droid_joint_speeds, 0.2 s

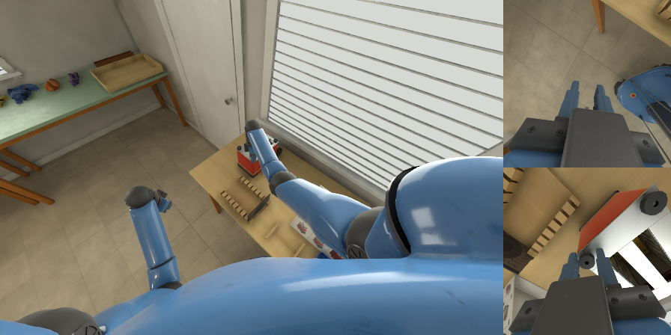R joints -3 38 55 0 -93 -81, 652 -185 198, 0 0 -100, 99 -10 0, 31. L joints 8 0 117 0 -100 -48, 479 274 239, 29 4 -95, -60 -77 -22, 28. Torso joints 838. Base. Camera 99 -19 952, 54 -15 -83, -27 -96 0

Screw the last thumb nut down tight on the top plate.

[0.00, 0.01, -0.01, 0.01, 0.00, -2.09, 0.67, 0.00, 0.00, 0.00, 0.00, 0.00, 0.00, 0.71, 0.000, 0.000, 0.000, 0.00]
